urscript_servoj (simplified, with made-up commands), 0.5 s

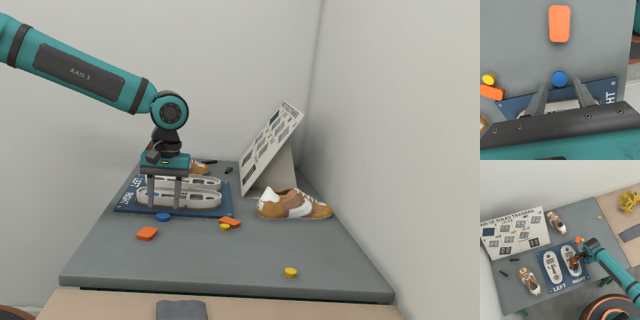R joints -1 -10 119 0 70 -78, 540 5 45, 0 0 -100, -98 19 0, 49. Camera 461 -898 394, 27 93 -24, 96 -25 10
servoj([-0.0103, -0.1666, 2.0852, 0.0007, 1.2192, -1.3684])
rq_move(141)

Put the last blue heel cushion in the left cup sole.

servoj([-0.0075, -0.1591, 2.1032, -0.0028, 1.1940, -1.3709])
